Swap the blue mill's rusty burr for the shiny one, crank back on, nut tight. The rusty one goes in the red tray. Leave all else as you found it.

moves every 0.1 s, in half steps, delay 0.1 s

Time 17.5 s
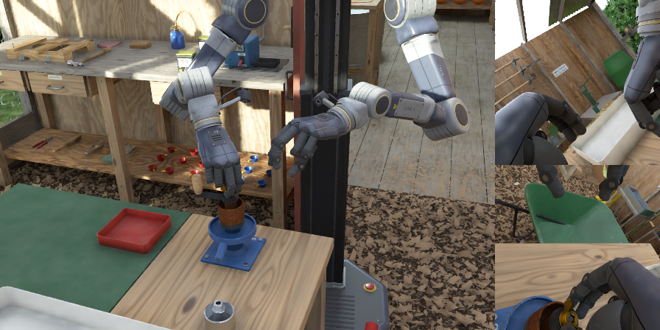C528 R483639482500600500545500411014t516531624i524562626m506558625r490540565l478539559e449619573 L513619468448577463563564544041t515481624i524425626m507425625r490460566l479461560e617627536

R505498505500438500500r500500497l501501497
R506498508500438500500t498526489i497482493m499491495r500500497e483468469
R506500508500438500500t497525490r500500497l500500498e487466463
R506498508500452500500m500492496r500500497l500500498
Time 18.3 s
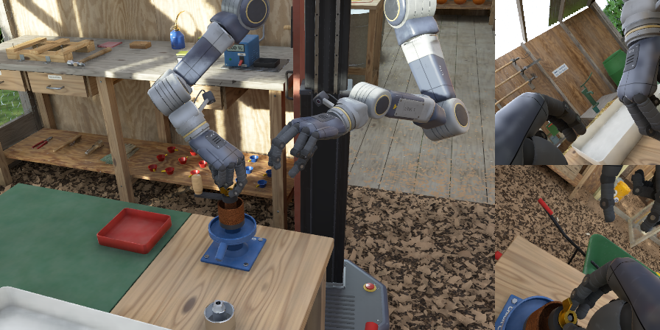C528 R483638482501600500588499453010t514533624i522559625m506558625r490540558l479540553e444610564 L513619468448577463563564544041t515481624i524425626m507425625r490460566l479461560e617627536

R503498505t501513496i500494498m500494497
R502496507t501500500i499500500m499500500r500499501l500500501
Rt500499500i499502500m500501500
R503496503t500497500i499502500m500503500r500500501
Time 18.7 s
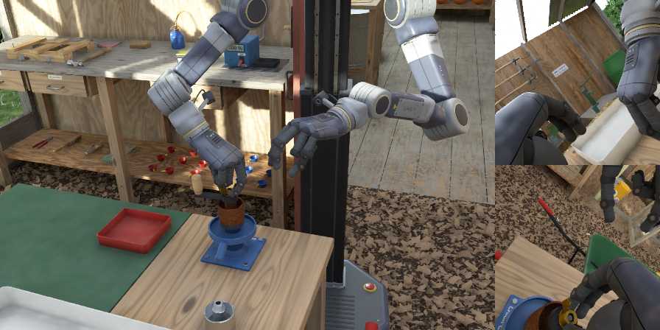C528 R483638482501600500588499453013t514532624i522560626m506559625r490540558l478541553e444610564 L513619468448577463563564544041t515481624i524425626m507425625r490460566l479461560e617627536

R502496499t500497500i500503500m500504500
R504498493499500502500t501493500i501508500m500509500r500500502l500499501
R506498485t501486500i501515500m500515500l500500502
R510498478t501488500m500513500r500500502l500500503
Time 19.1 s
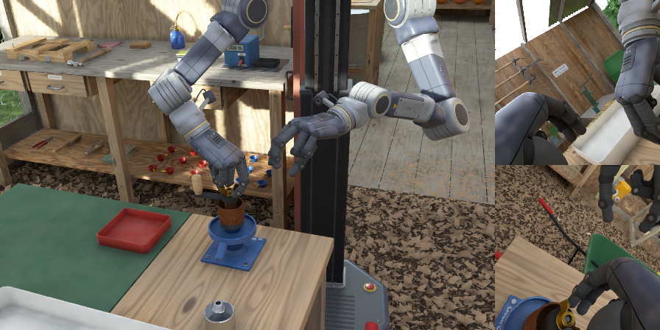C528 R483638481500600500588500453026t514526624i522567626m506566625r490540560l478540554e444609563 L513619468448577463563564544041t515481624i524425626m507425625r490460566l479461560e617627536

R516500471r500500502l500500503
R528500466t499497500i501502499r500500502
R538498473i501501500r500500502l500500502
R545498487t498502500r500500502
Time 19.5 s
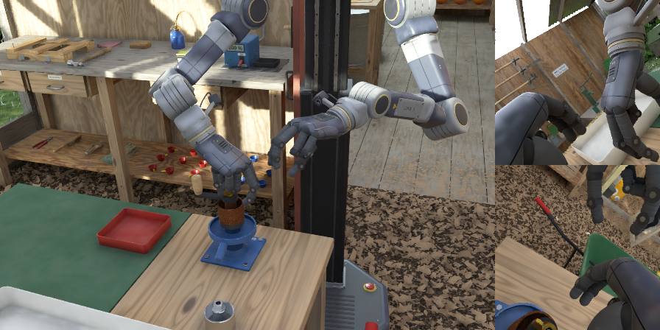C528 R487638474500600500588500453050t516512624i523577625m506577625r490540562l478540557e446607557 L512619468448577463563564544041t515481624i524425626m507425625r490460566l479461560e617627536

R545498510t498505500r500500502
R540498529t499506500r500500503l501499501
R522498541500502500500t501507500l501499501e494514523
R504498549t503506500e487514534
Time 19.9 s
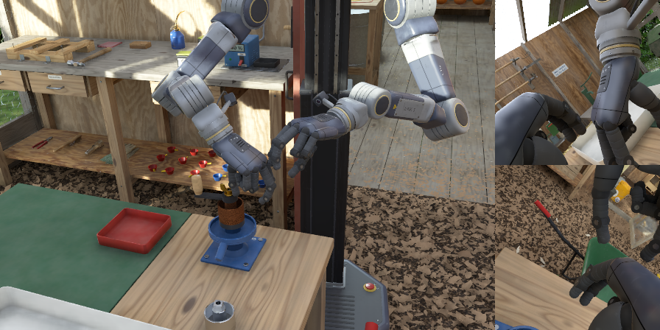C528 R496638477500600500588500453048t511514624i524578626m506577625r490540566l478540559e448608555 L513619468448577463563564544041t515481624i524425626m507425625r490460566l479461560e617627536

R485498543t505504500
R467500531t505501501
R459500514t505498501
R456500495t503496501
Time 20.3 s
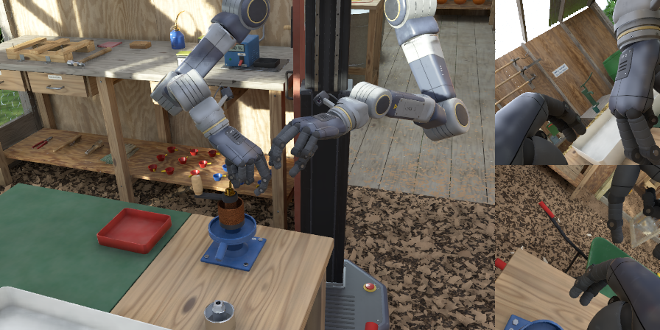C528 R492638484500600500588500452040t515522624i524578626m506577625r490540566l479539559e446611562 L513619468448577463562564544041t515481624i524425626m507425625r490460566l479461560e617628536

R463500476t501494500
R477498463t499493500
R497498458t497494500
R517498459t495496500
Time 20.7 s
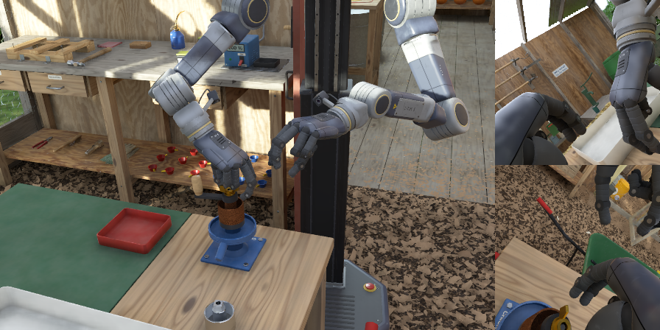C528 R485638479500600501588500452046t521516625i524578626m506577625r490540566l479539559e445609561 L513619468448577463563564544041t515481624i524425626m507425625r490460566l479461560e617627536

R533498469498500499500t494499500
R545498487t494502500
R547498508t495505500e505502495
R540496527t498506500
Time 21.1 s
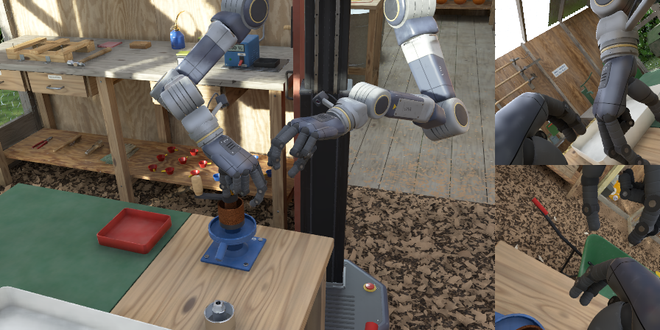C528 R492638473500600500588500452052t513510625i524578626m506577625r490540566l479539559e447607555 L512619468448577463563564544041t515481624i524425626m507425625r490460566l479461560e617627536

R524496541500502500500t501507500
R506498547t503506499
R486498544t505505499
R469500533t505502500
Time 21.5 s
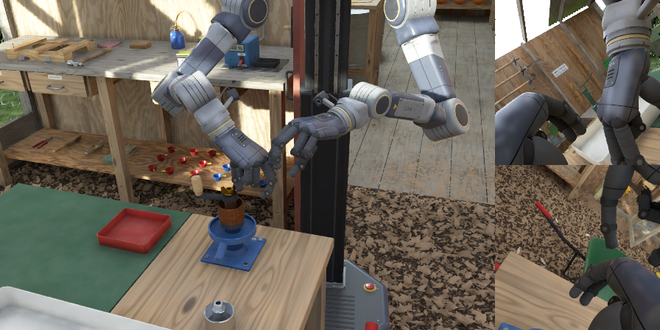C528 R495637481500600500587500451043t511519624i524578626m506577625r490540566l479539559e447610559 L513619468448577463563564544041t515481624i524425626m507425625r490460566l479461560e617628536

R459500516t505498501
R455500497t504496501
R462500478t502494501
R477500463t500494500
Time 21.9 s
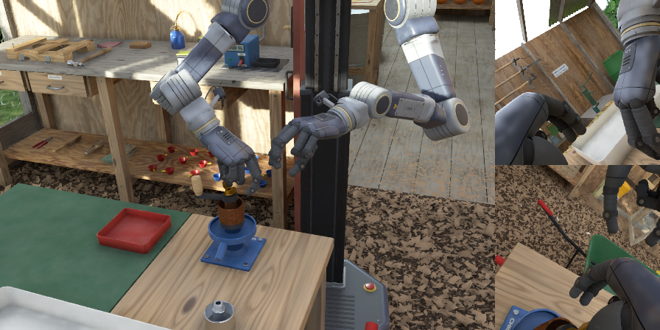C528 R487637483500600500587500451041t518521624i524578626m506577625r490540566l479539559e445611563 L513619468448577463563564544041t515481624i524425626m507425625r490460566l479461560e617628536

R497498458t497494500
R515498458t495495500e508478463
R533498469t494499500e510484470
R545498487t495502500e512494478
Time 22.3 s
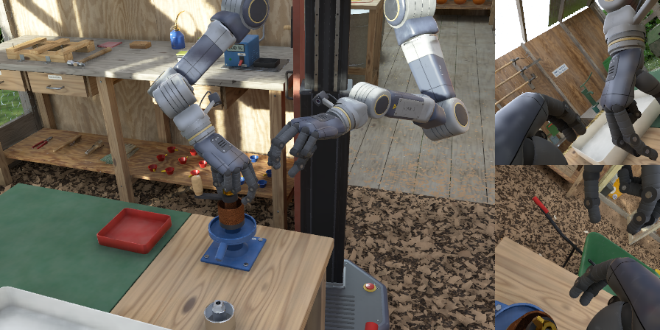C528 R487637474500600501587500451051t518511624i524578626m506577625r490540566l479539559e446607557 L512619468448577463563564544041t515481624i524425626m507425625r490460566l479461560e617627536

R546496508t496505500
R541496525t498506500
R527498540t501507500
R508500548500502500500t503506500
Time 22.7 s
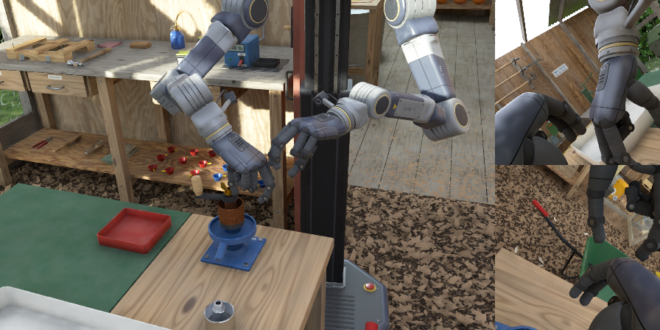C528 R495637476500600500587500451049t510514624i524578626m506577625r490540566l479539559e447607555 L513619468448577463563564544041t515481624i524425626m507425625r490460566l479461560e617628536

R488498545t505504500
R471498534t505501500
R458500518t505498500
R455500499
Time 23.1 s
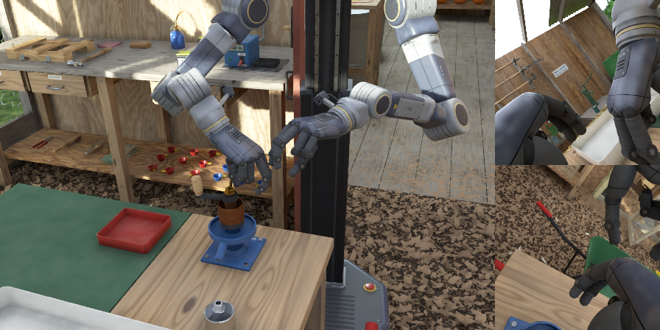C528 R492637484500600500587500451041t514521624i524578626m506577625r490540566l479539559e446611562 L513619468448577463562564544041t515481624i524425626m507425625r490460566l479461560e617628536

R462500480t502495501
R474498464t500494501
R495498457t498494501e501474465
R513498458t495496500
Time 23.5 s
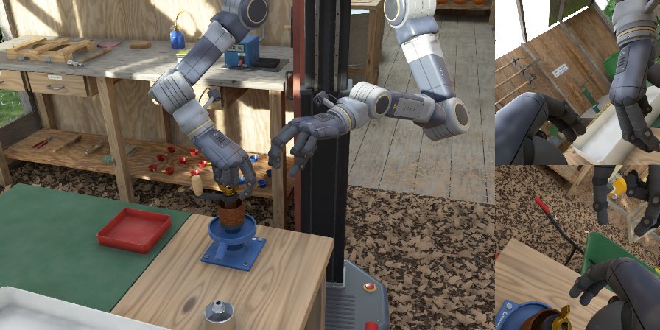C528 R485637479500600501587500450046t520517625i524578626m506577625r490540566l479539559e445609561 L513619468448577463563564544041t515481624i524425626m507425625r490460566l479461560e617627536

R531498469t494499500
R543498484t494502499
R547498504t496504499
R543498526t498506499
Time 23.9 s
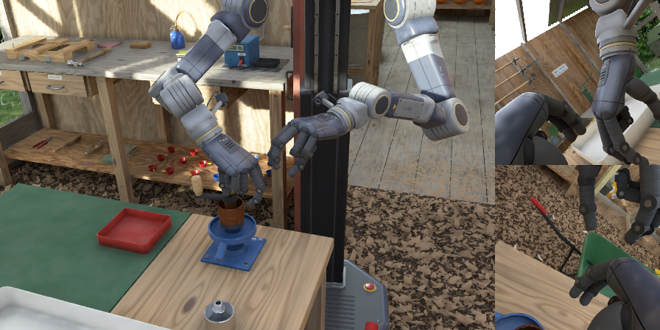C528 R491637473500600501587500450052t513511624i524578626m506577625r490540566l479539559e447606555 L512619468448577463563564544041t515481624i524425626m507425625r490460566l479461560e617627536

R529498541t501507500
R509498546500502500500t503506500
R490498545t505504500
R472500536t505501500
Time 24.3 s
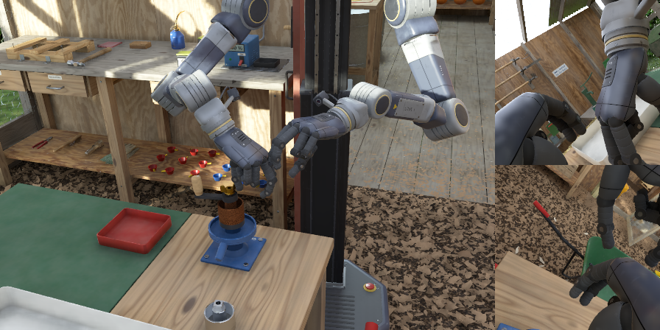C528 R496637481500600500587500450043t511519624i524578626m506577625r490540566l479539559e447609559 L513619468448577463563564544041t515481624i524425626m507425625r490460566l479461560e617628536

R460500518t505499501e484500523
R454500500t504497501e485490509 Le506494493
R459500481t502495501e492484492
R474500464t500494501
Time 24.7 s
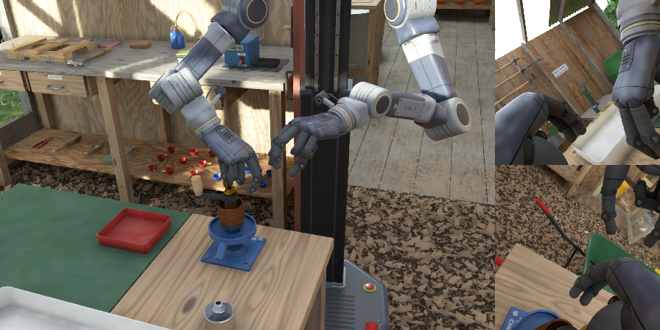C528 R487637483500600500586500450041t518521624i524578626m506577625r490540566l479539559e444610564 L513619468448577463562564544041t515481624i524425626m507425625r490460566l479461560e617627536

R489498462t498494500
R506498470t497497500
R512498485t498500500
Rt498501500
